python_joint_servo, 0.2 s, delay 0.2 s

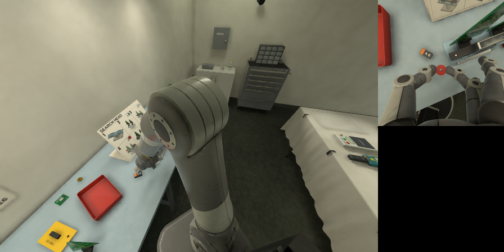R joints -22 10 -6 137 -4 10 86, 515 127 120, 41 10 -90, 33 -94 5, 19, tips 0 -22 175, 30 95 176, 0 20 177, -30 94 177. Torso joints 755. Camera 14 115 794, 66 -38 -65, -49 -87 0
arm.servo_j([-0.380, 0.169, -0.100, 2.387, -0.078, 0.169, 1.501])
arm.gripper.move(0.019)
arm.move_thumb(0.000, -0.022, 0.175)
arm.move_index(0.030, 0.095, 0.176)
arm.move_middle(0.000, 0.020, 0.177)
arm.move_ring(-0.030, 0.094, 0.177)
torso.move(0.755)

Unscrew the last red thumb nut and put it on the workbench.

arm.servo_j([-0.786, 0.194, -0.427, 2.411, -0.265, 0.150, 1.902])
arm.gripper.move(0.004)
arm.move_thumb(0.000, -0.013, 0.173)
arm.move_middle(0.000, 0.009, 0.173)
arm.move_ring(-0.030, 0.095, 0.176)
